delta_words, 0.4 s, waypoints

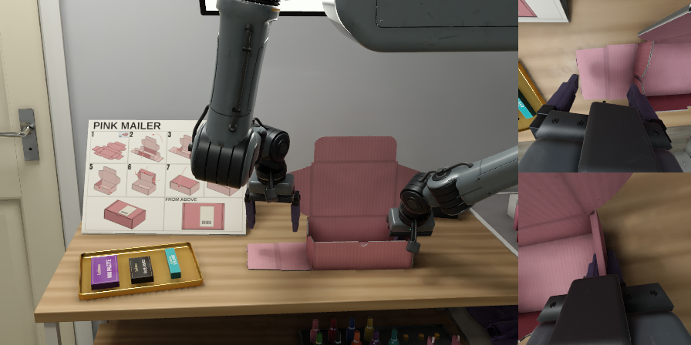R 338 632 1340, -2 83 55, 100 0 3, 14. L 33 567 1319, 5 98 21, 98 -1 -21, 92. Base. Camera 655, 0 32 95, 100 0 0

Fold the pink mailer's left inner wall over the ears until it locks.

R right 1 down 5 away 1 tipaway 2 close 3 L left 20 down 32 near 1 tipaway 3 ccw 13 tipright 2 B500500500
